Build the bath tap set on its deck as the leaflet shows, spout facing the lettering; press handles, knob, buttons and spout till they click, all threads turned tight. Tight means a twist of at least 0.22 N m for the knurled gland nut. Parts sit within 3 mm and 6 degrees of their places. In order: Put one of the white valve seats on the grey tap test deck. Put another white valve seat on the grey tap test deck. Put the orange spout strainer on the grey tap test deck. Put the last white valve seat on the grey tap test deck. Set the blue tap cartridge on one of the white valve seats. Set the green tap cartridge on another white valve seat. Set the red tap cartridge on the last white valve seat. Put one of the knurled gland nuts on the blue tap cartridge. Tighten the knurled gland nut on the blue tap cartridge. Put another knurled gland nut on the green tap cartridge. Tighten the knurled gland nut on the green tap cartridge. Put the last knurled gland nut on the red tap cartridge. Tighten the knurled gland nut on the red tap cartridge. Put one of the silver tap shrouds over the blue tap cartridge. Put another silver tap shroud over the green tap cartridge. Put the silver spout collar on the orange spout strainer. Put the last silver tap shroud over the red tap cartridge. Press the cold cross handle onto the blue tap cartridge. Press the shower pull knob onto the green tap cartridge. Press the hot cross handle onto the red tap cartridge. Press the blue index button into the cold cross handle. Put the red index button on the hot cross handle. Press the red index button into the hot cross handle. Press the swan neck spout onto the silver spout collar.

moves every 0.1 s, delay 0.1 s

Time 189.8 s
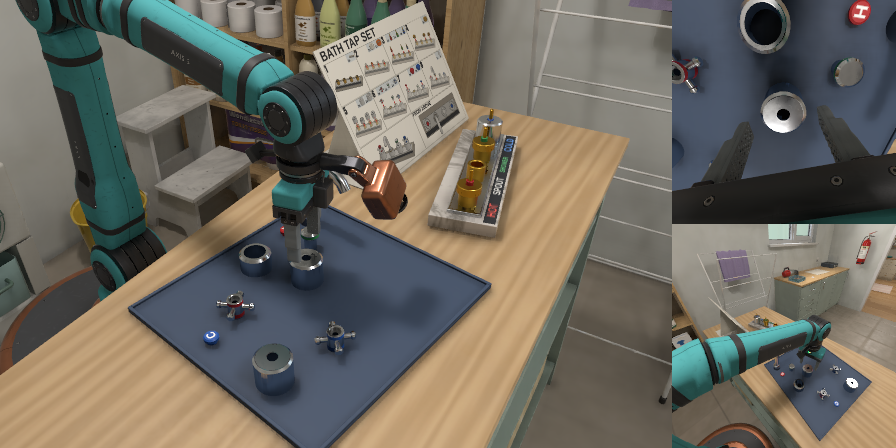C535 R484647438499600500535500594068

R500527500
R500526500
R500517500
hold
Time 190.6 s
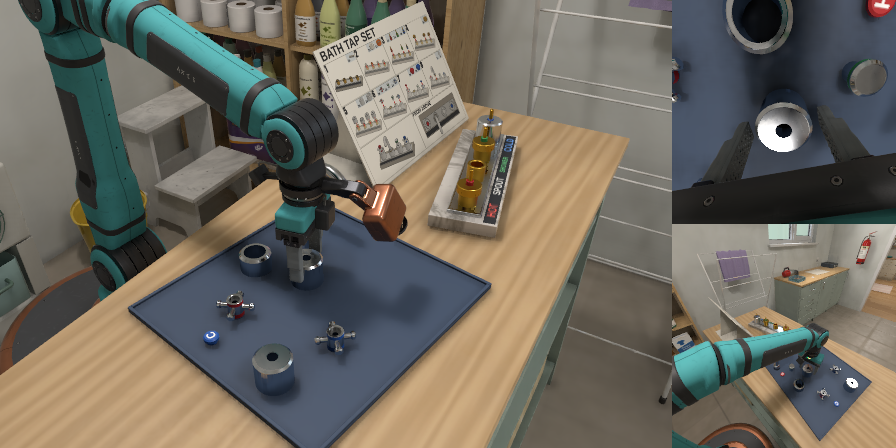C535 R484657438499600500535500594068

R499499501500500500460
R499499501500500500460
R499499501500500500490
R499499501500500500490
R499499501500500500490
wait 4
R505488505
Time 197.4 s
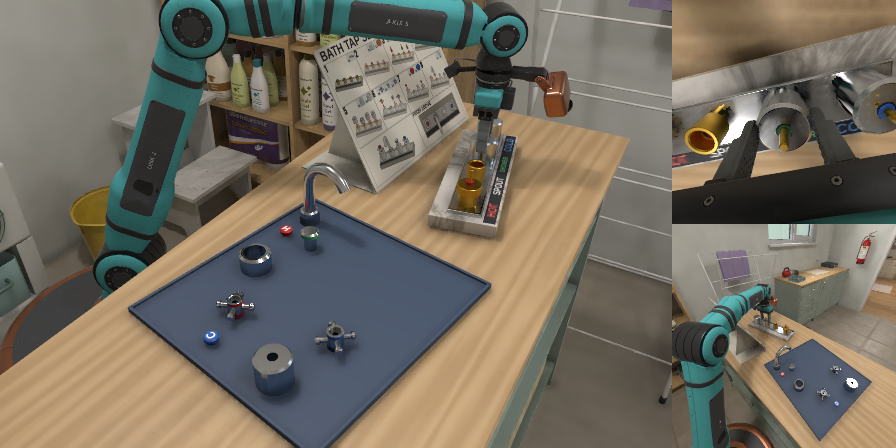C535 R572649525500600500534500594053

hold
hold
R499498500
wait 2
R498484500
R495468497
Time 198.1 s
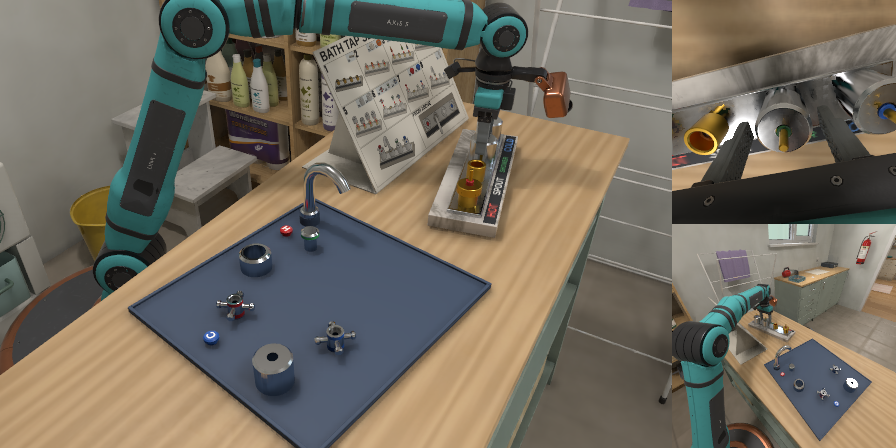C535 R572649525500600500534500594068

R483453489
R469447478
R452455466
R440469457
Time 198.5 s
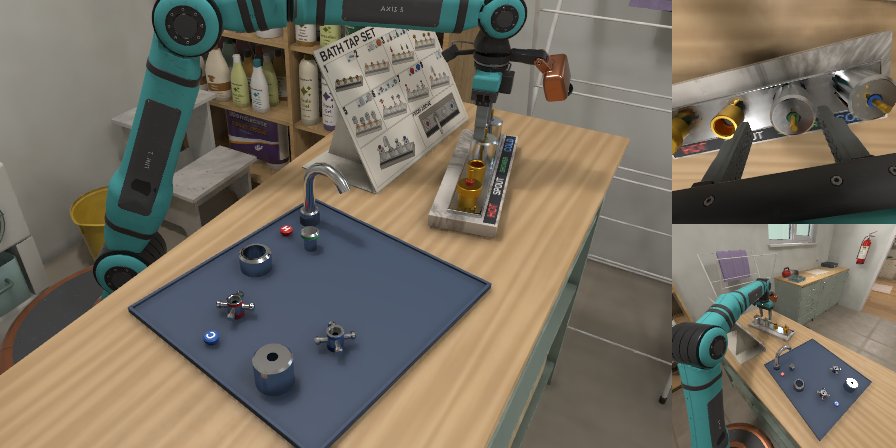C535 R568638522500600500534500594068

R432481451500499500500
R429488449
R427492448
R427493448
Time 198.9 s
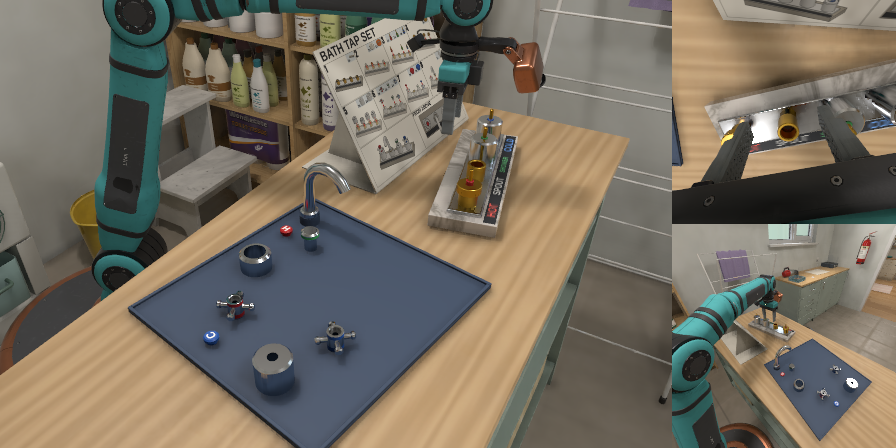C535 R548630508500600500533500594068

R427493448
R427493448
R427493448
R426493448
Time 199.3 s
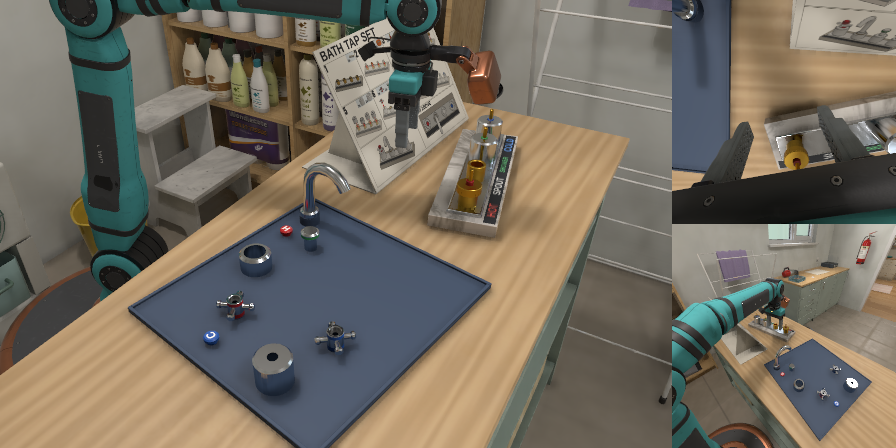C535 R525628492500600501533499594068

R426493448
R426493448
R427494448
R427494448
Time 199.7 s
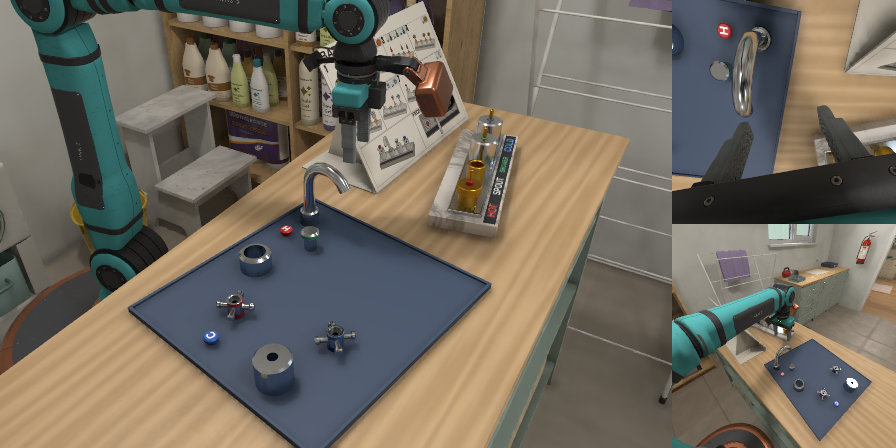C535 R502626475500600501533499594068

R427494448
R428497448
R431511451
R438527456
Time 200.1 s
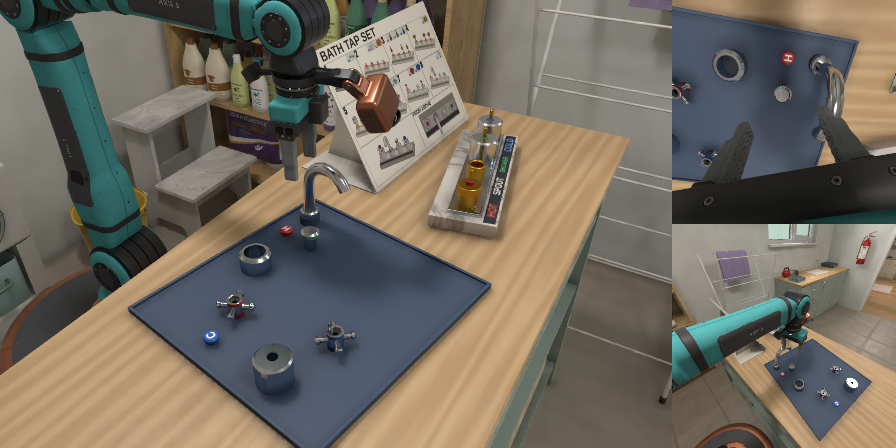C535 R479625459500600501533499594068

R454548468
R471560480
R486561490
R494551496
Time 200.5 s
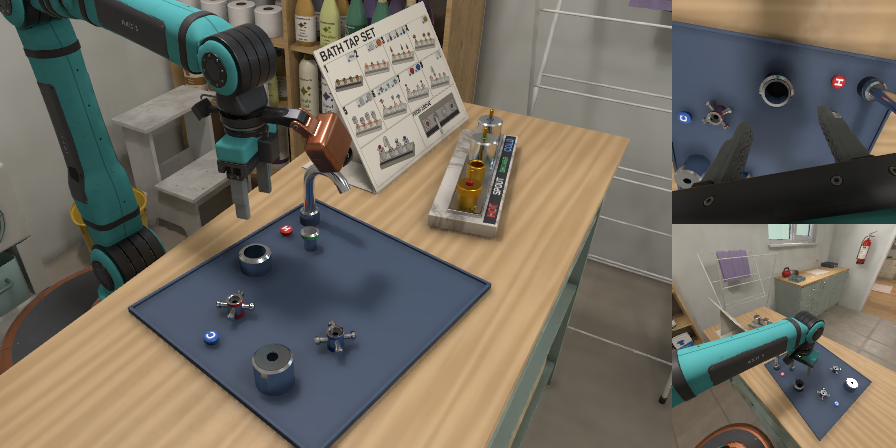C535 R463636448500600501533499594068

R497533499
hold
hold
hold
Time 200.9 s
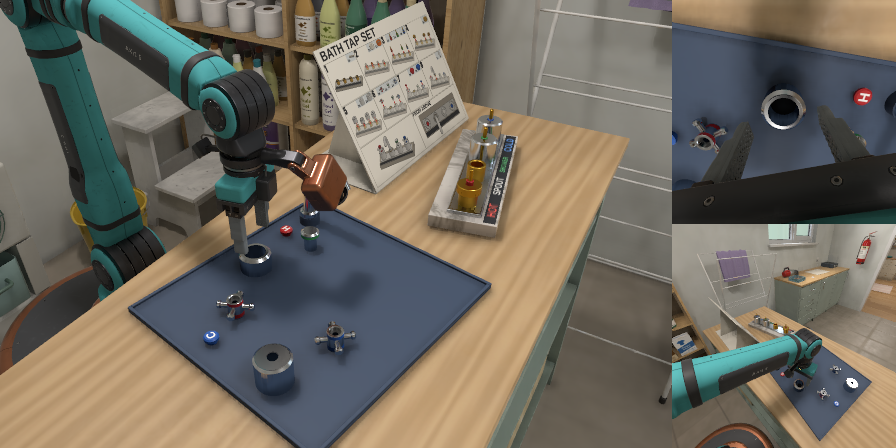C535 R462650446500600500533500594068

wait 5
R500499501
hold
hold
hold
R499510500
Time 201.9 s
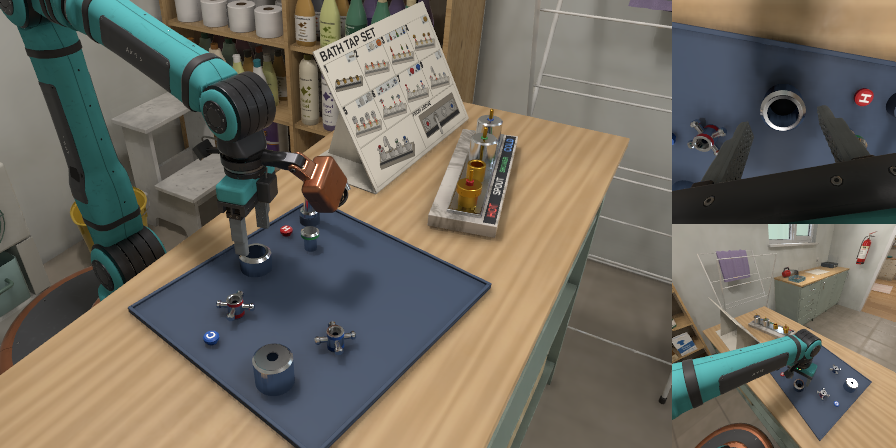C535 R462650447500600500533500594068

R499521499
R499527499
R499525500
R499516500
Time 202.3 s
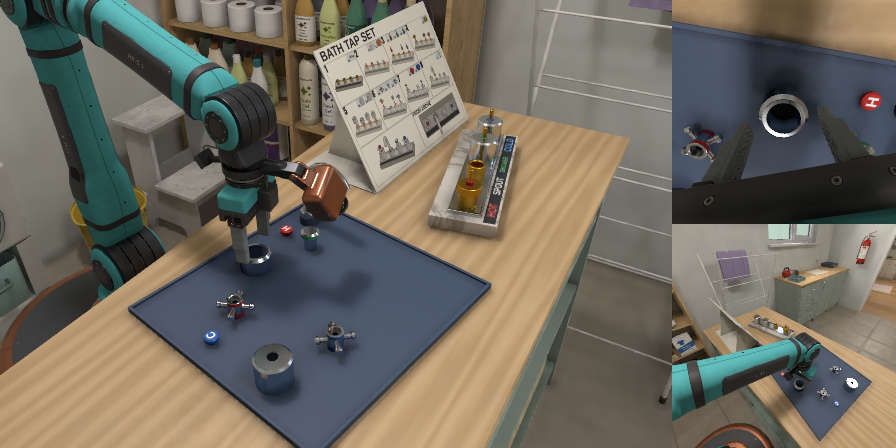C535 R462655446500600500533500594068

hold
hold
hold
hold
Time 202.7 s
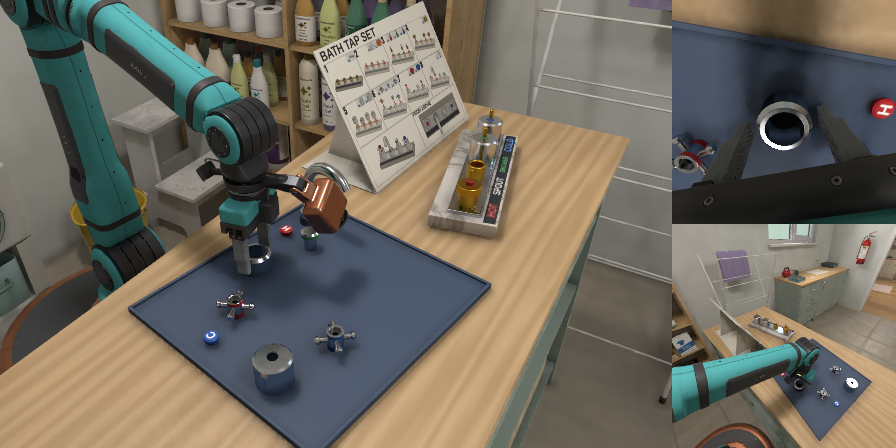C535 R462660446500600500533500594068

R500499501500500500460
R500499501500500500460
R499499501500500500460
R499499500500500500490
R499499501500500500490
R499499501500500500490
hold
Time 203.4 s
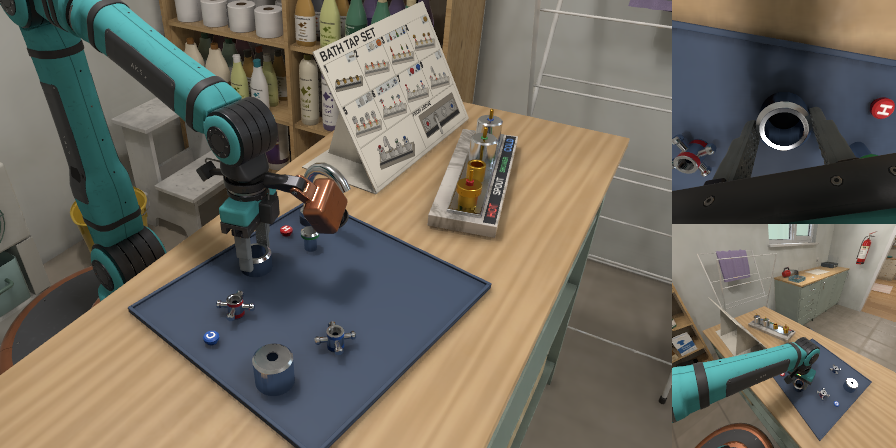C535 R462660446500600500533500594053

hold
R499499500
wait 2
R499485500
R499469501
R499447501
R499431501
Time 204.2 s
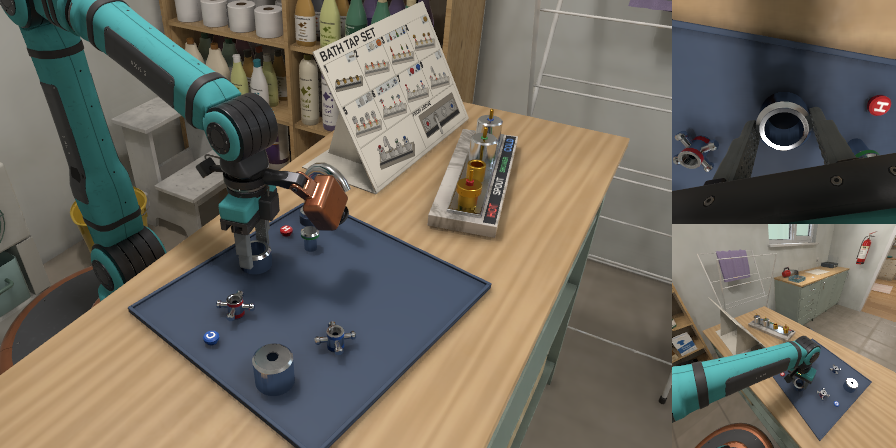C535 R462656446499600500533500594053

R500421501
R502417502
R513421509
R527430517
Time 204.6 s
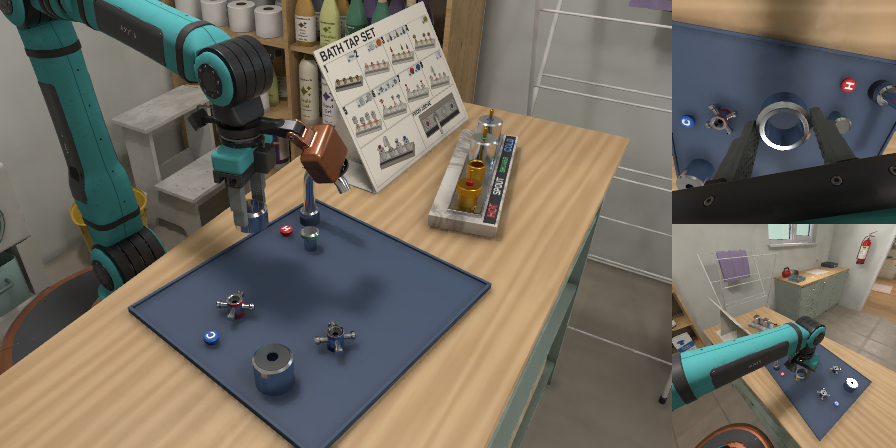C535 R462634446500600500533500594053

R545453527
R559477535
R568497541
R572508543
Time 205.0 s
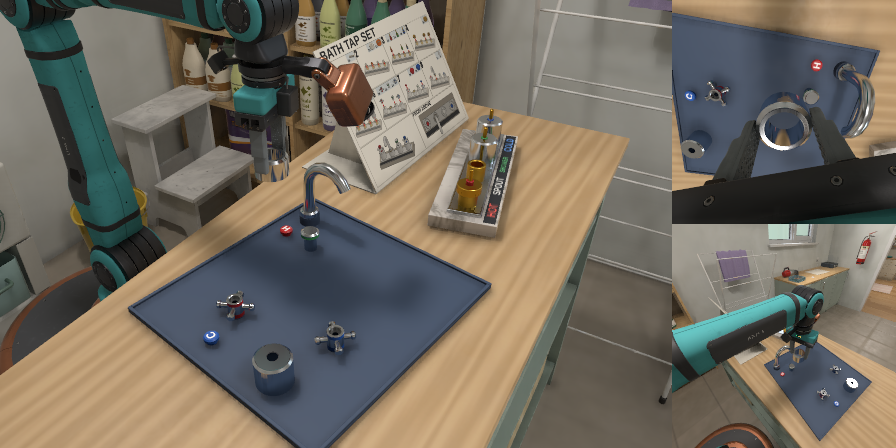C535 R474616453499600500533501594053

R573513544
R573516544
R573516544
R573517545
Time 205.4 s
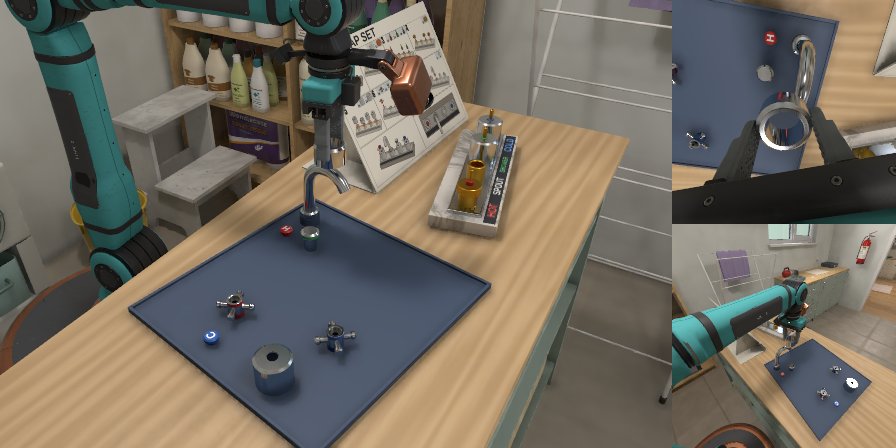C535 R497619466499600500533501594053

R574516545
R574517545
R573517544
R573517544
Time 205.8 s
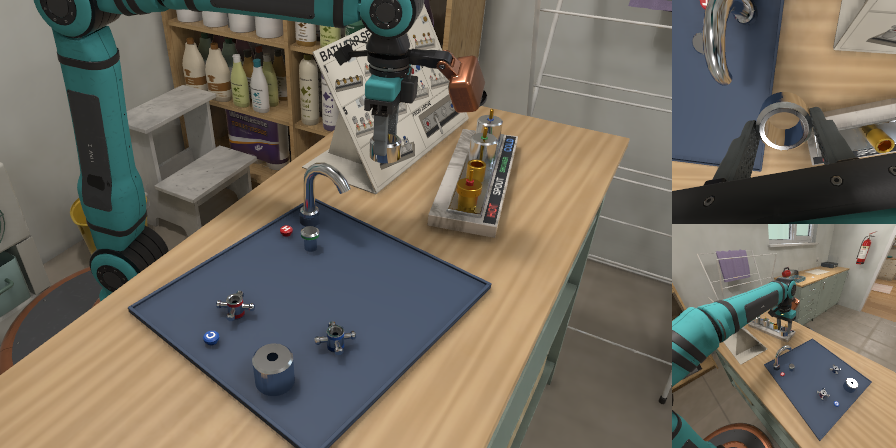C535 R520624479499600500533501594053

R573516544
R573517544
R570518542
R565520539
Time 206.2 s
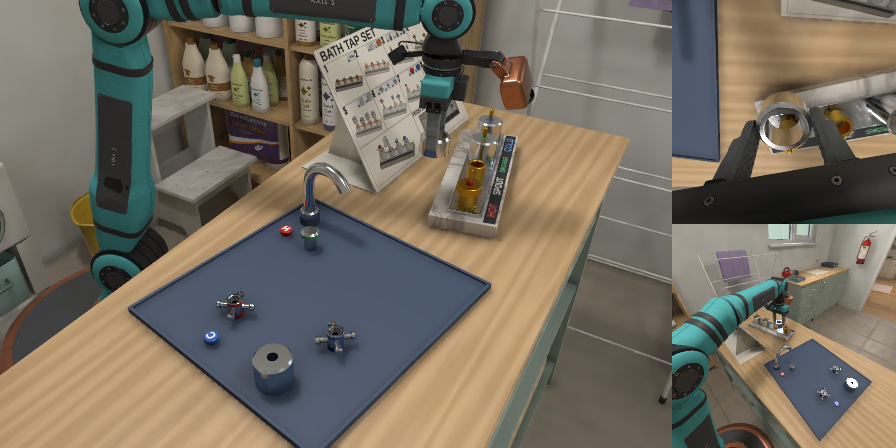C535 R544630492499600500533500594053

R551523531
R536524522
R520518513
R509510506
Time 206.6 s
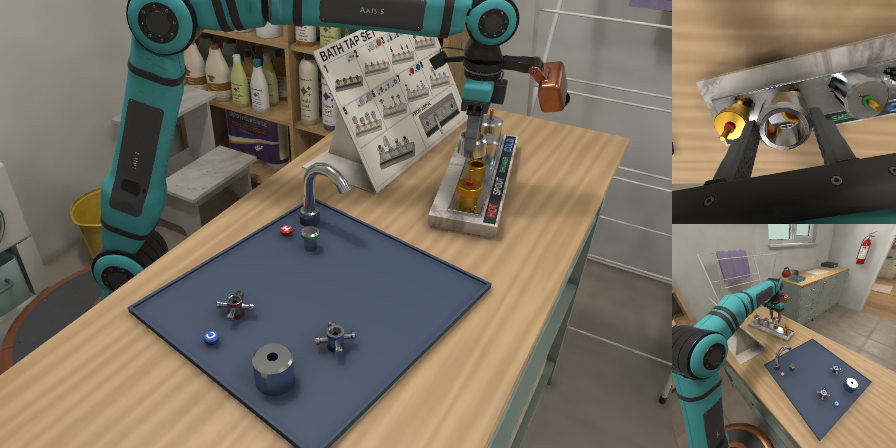C535 R562637503499600500533500594053

hold
R500501501
hold
hold
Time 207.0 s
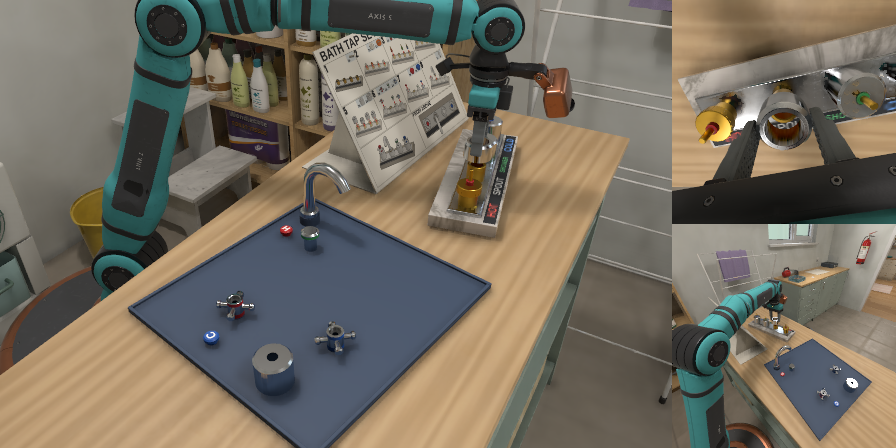C535 R564639504500600500533500594053

R499504500
R499509499
R500513499
R500515499
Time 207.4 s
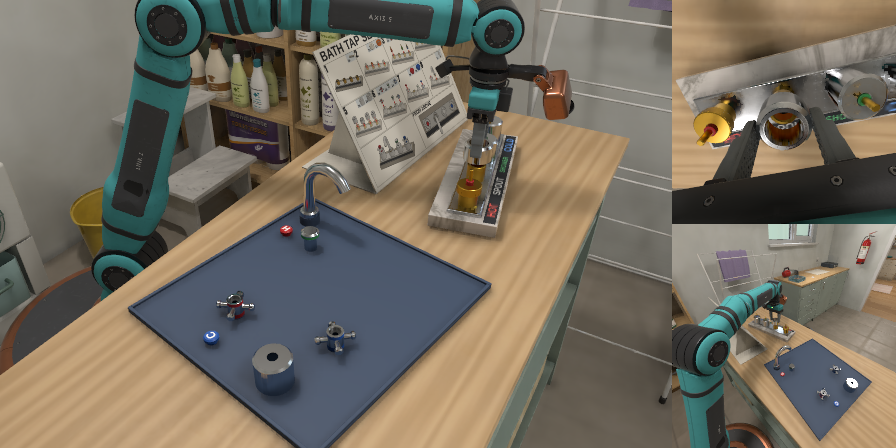C535 R564641504500600500533500594053

R499516500
R499518500
R499517500
R499516500
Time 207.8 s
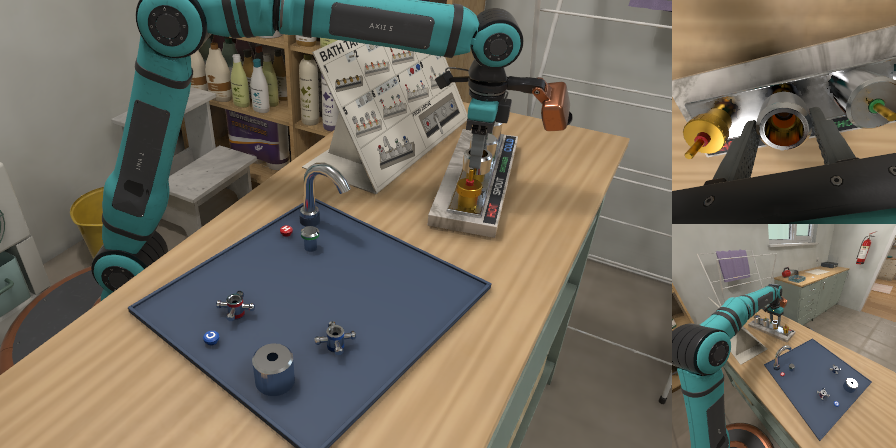C535 R564646504499600500533500594053

R499512500
R499508500
hold
R499501500
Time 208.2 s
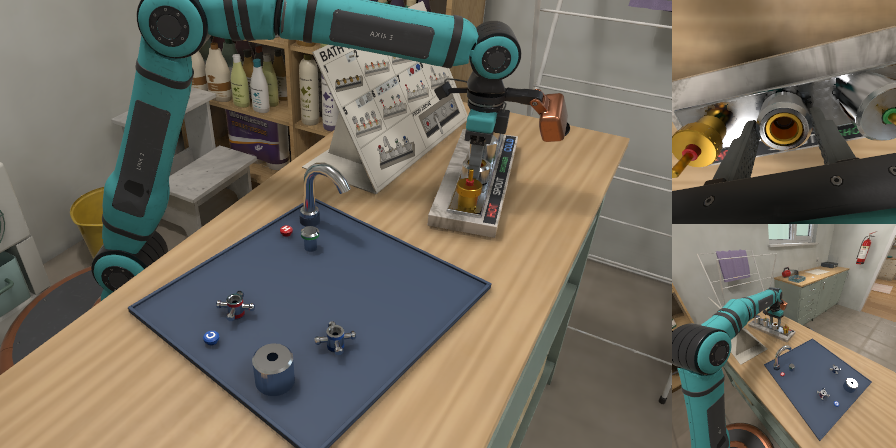C535 R564651504499600500533500594053

hold
hold
hold
R499500501500501500515
hold
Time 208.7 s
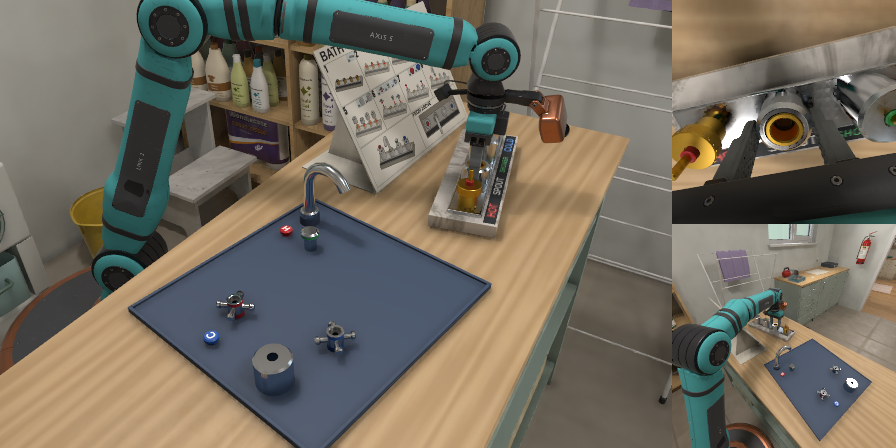C535 R564652504500600500533500594053

hold
R499499500
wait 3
R499485500
R498470499
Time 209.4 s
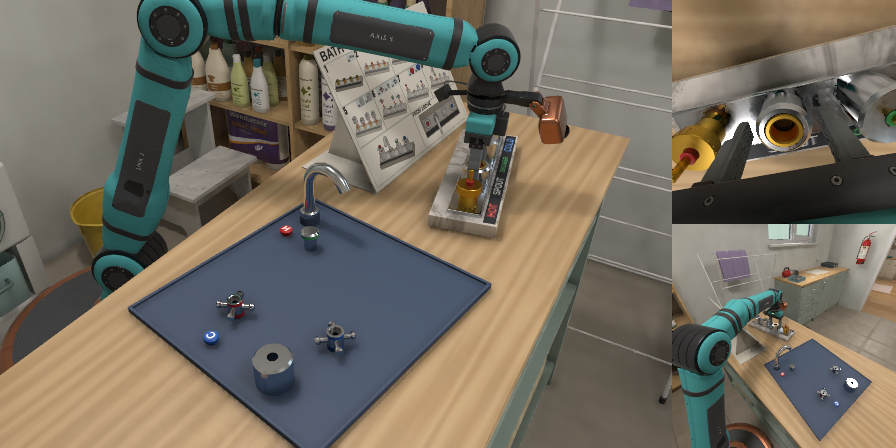C535 R564652504499600500534500594068

R495450495
R490439489
R479443473
R468455458
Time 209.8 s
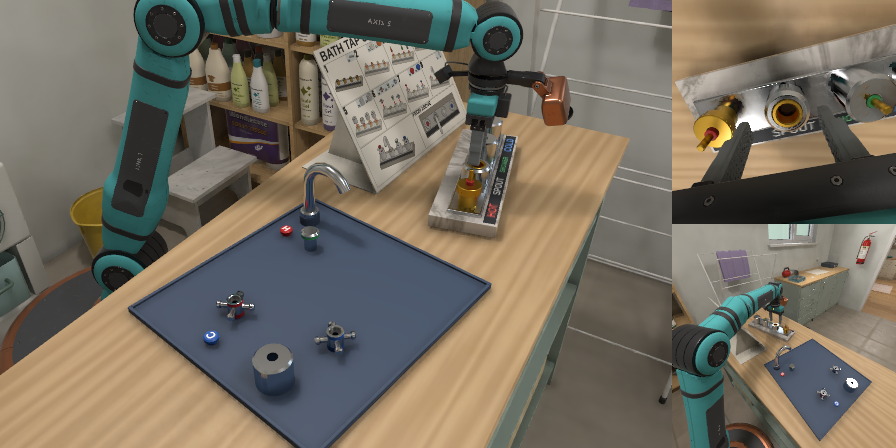C535 R563640502500600500534500594068

R458475444500500500500
R453490438
R450501435
R450505434
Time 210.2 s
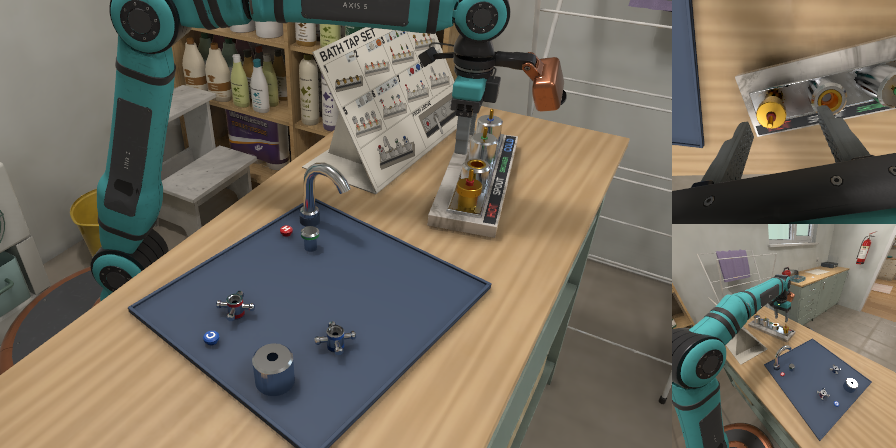C535 R552629487500600501534499594068

R449507434
R449508434
R449508434
R449508434
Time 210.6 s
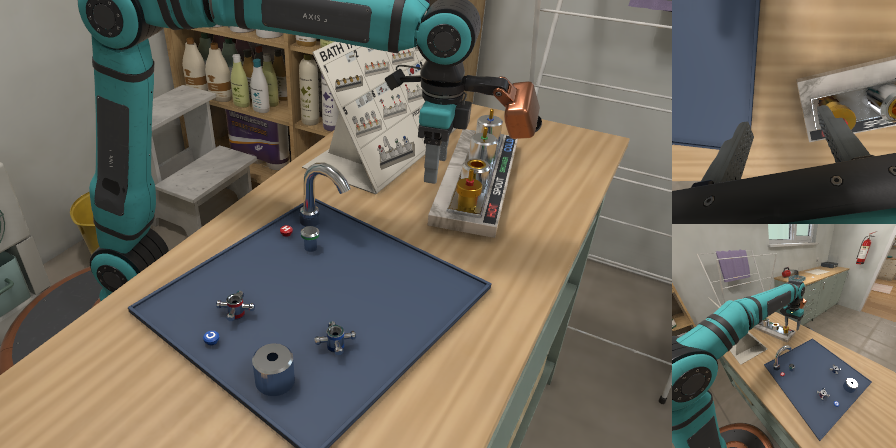C535 R536632467500600501534499594068

R449507434
R449507434
R449507434
R449507434
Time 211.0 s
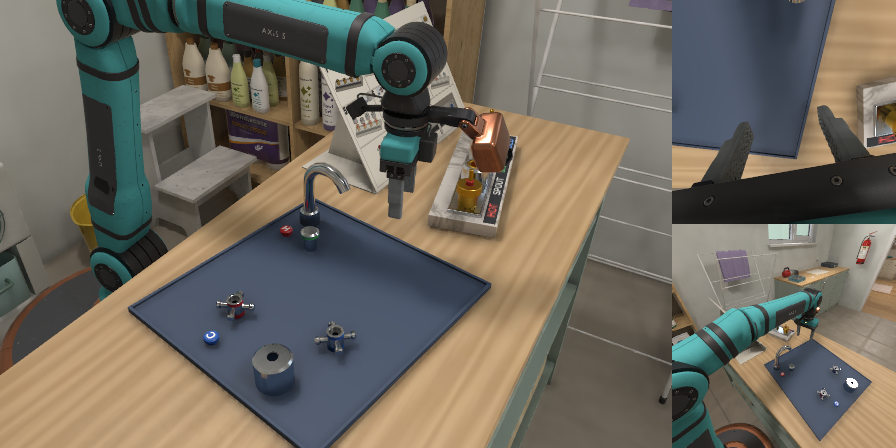C535 R520634446500600501534499594068

R450508433
R450508433
R450507433
R449507434
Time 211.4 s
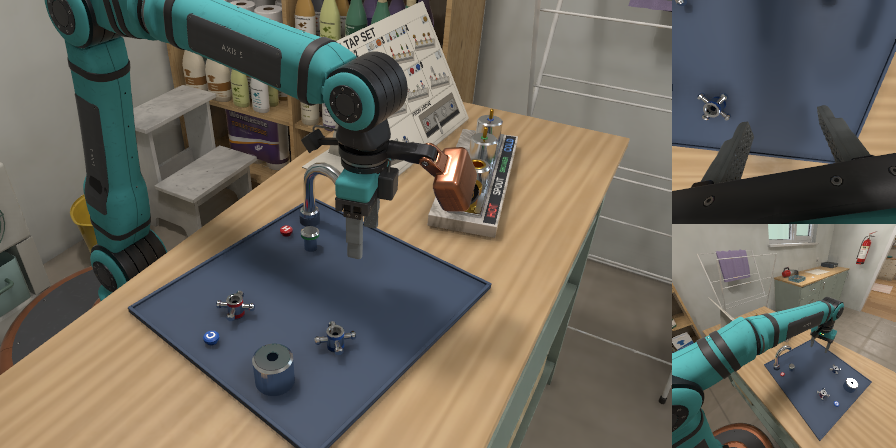C535 R505637424500600501534499594068

R449507434
R449508434
R452510437
R456512442
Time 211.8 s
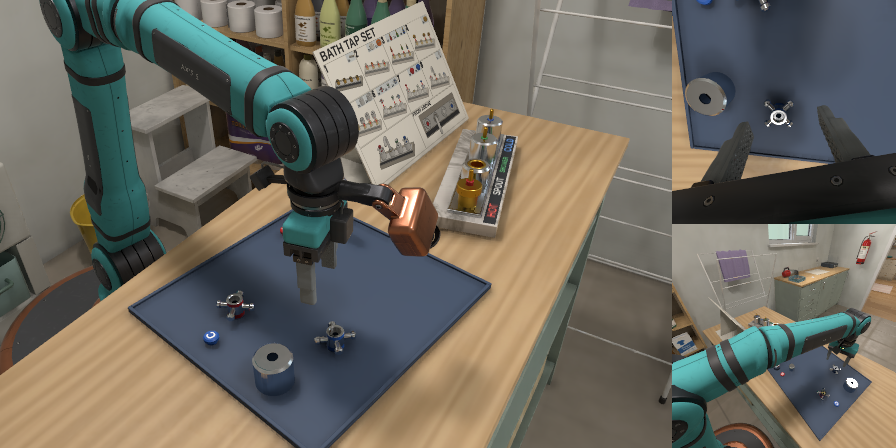C535 R489640404500600501534499594068

R465516455
R475519468
R485516482
hold
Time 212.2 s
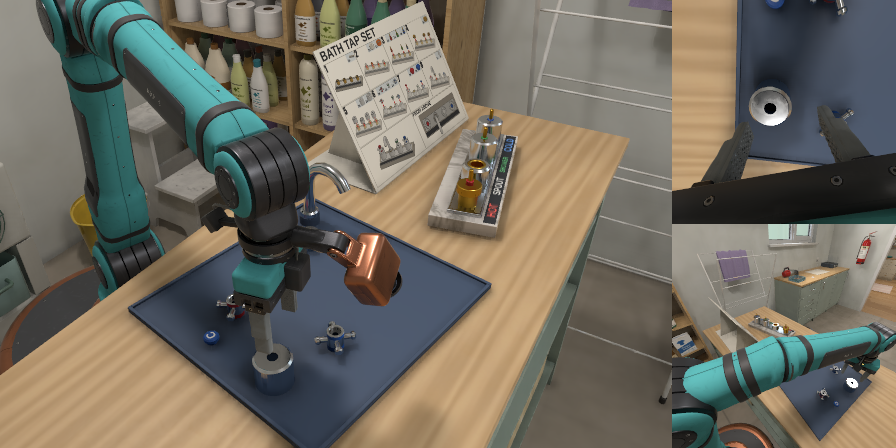C535 R476644388500600501534499594068

hold
hold
hold
R500510500
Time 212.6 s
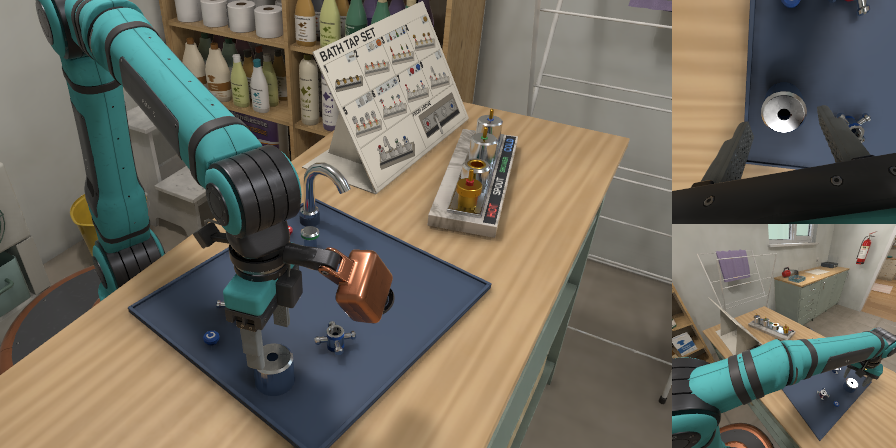C535 R475647385500600500534500594068

R501521500
R501527500
R500525500
R499517501
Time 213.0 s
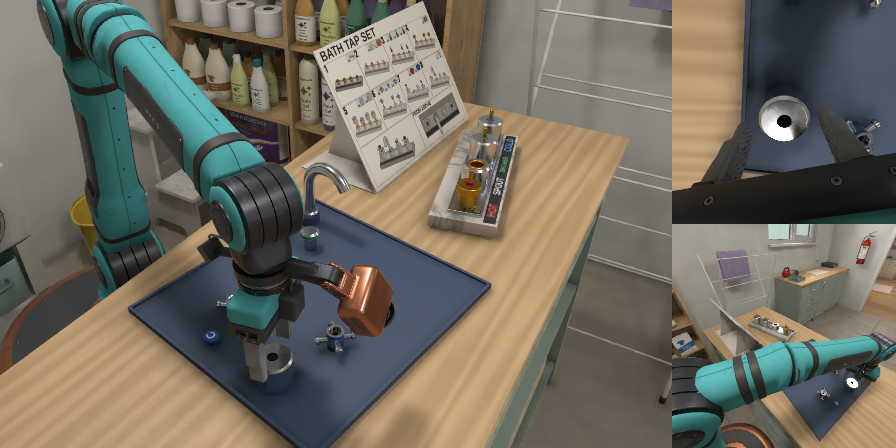C535 R475653385500600500534500594068

hold
hold
hold
hold
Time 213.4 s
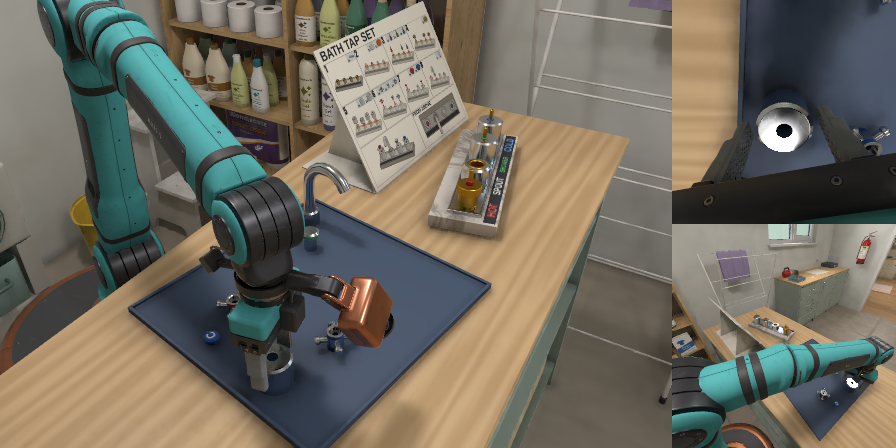C535 R475657385500600500534500594068

R499499501500500500460
R499499501500500500460
R499498501500500500460
R499498501500500500490
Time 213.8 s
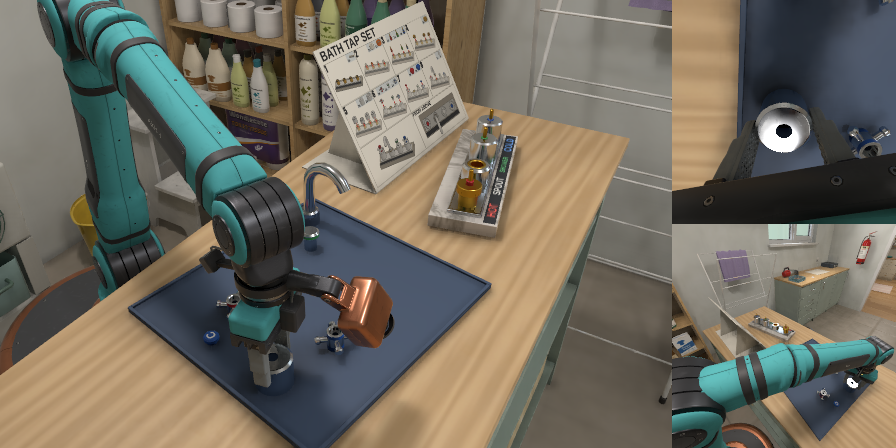C535 R475657385499600500534500594053

R499498501500500500490
R499498501500500500490
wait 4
R502485503
R506471508
R518460523
R530458539
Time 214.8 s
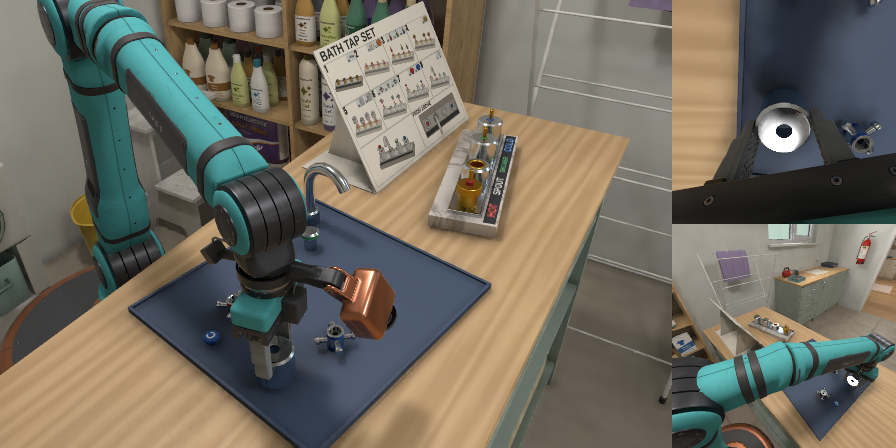C535 R476652386499600500534500594053

R542465554
R549472562
R553479566
R554482568
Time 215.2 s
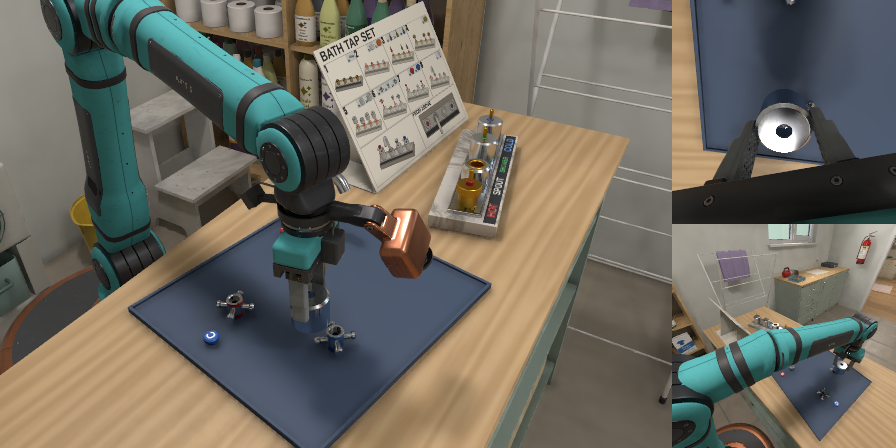C535 R490642402499600500534500594053

R554482569
R554482569
R554482570
R554483569
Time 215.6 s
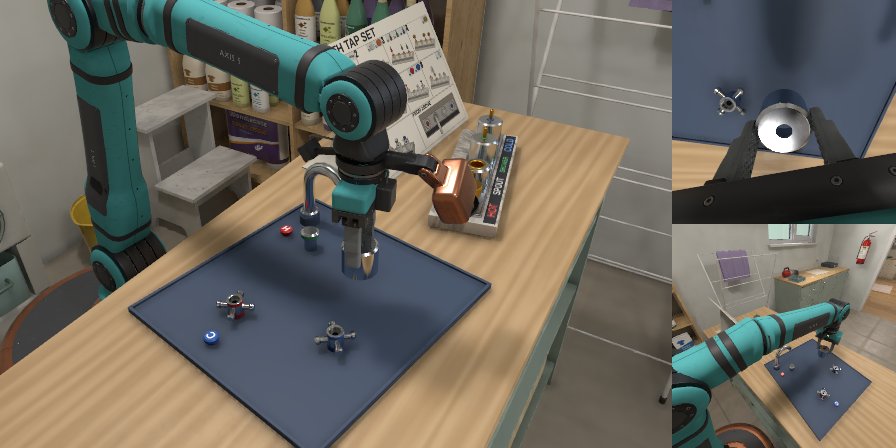C535 R507636423499600500534501594053

R555483569
R555483569
R555484570
R555484570
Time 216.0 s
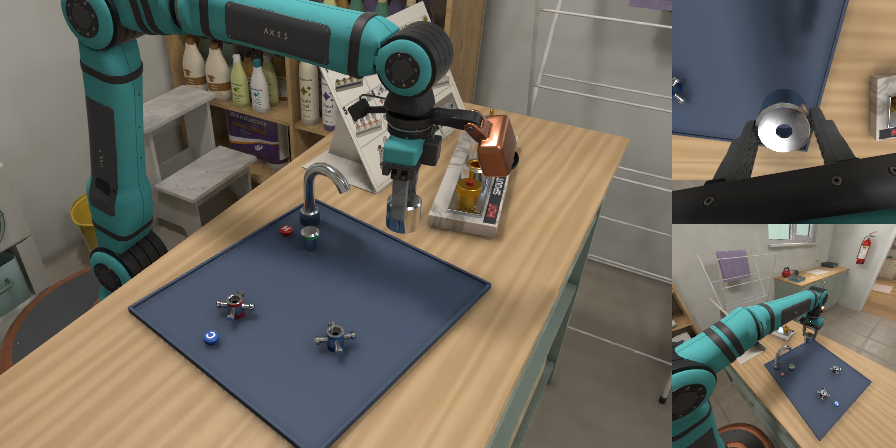C535 R525631444499600500534501594053

R555483570
R554483569
R553486567
R549490563
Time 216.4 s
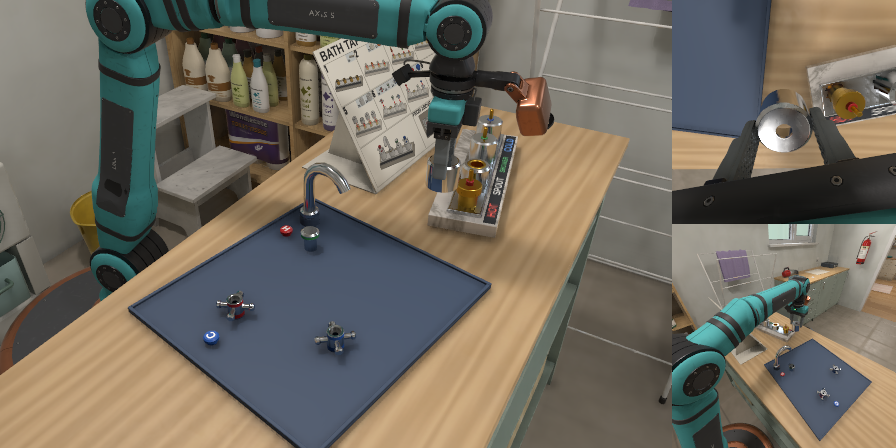C535 R542626466499600500534500594053

R540499551
R529507538
R517509522
hold
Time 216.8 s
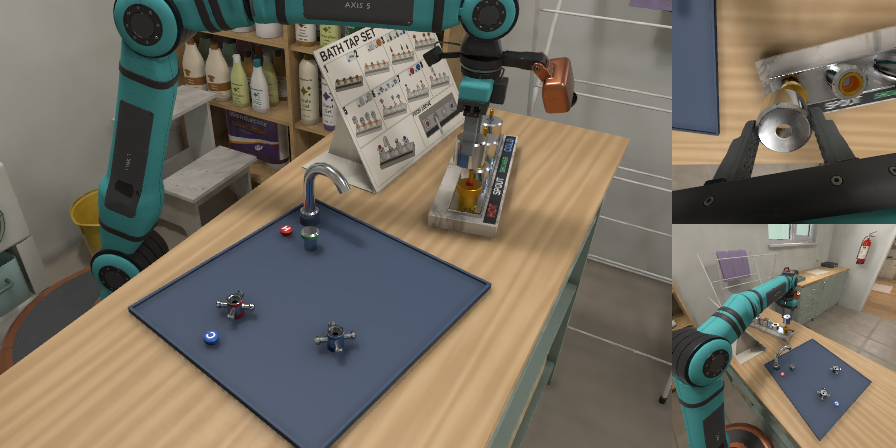C535 R555626481499600500534500594053

hold
hold
hold
R500509500
R500519500
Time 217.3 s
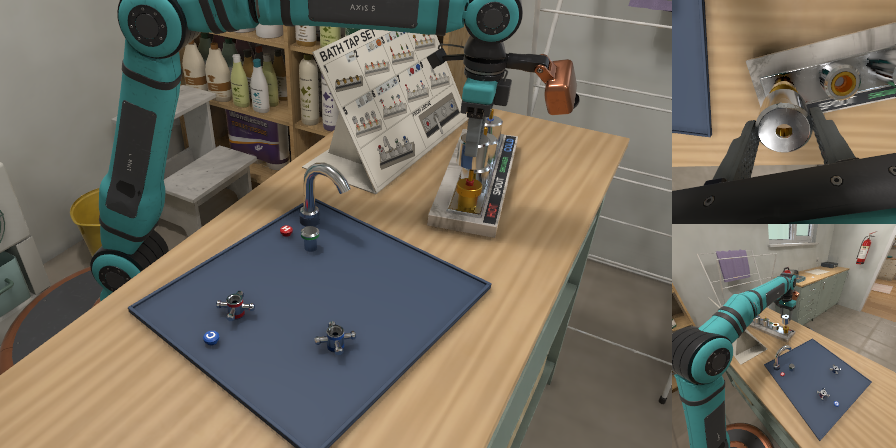C535 R557628483499600500534500594053

R500527500
R499529500
R499525500
R499520500
